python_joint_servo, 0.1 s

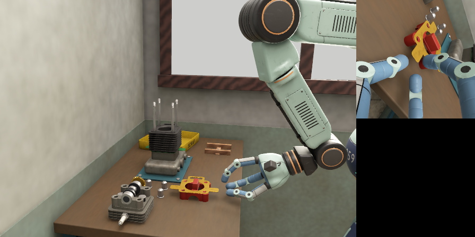R joints -11 72 138 16 -99 69, 404 20 38, 90 -9 -44, 13 -89 44, 23, tips 0 -19 147, 17 10 147, -17 10 147. Torso joints 299. Base. Camera 520 792 411, 2 -97 -25, -100 -3 1
arm.servo_j([-0.190, 1.250, 2.415, 0.272, -1.732, 1.211])
arm.gripper.move(0.023)
arm.move_thumb(0.000, -0.019, 0.147)
arm.move_index(0.017, 0.010, 0.147)
arm.move_middle(-0.017, 0.010, 0.147)
torso.move(0.299)
base.move(0.000, 0.000, 0.000)

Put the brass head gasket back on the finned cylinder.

arm.servo_j([-0.191, 1.255, 2.412, 0.274, -1.737, 1.214])
arm.gripper.move(0.022)
arm.move_thumb(0.000, -0.019, 0.146)
arm.move_index(0.017, 0.009, 0.146)
arm.move_middle(-0.016, 0.010, 0.146)
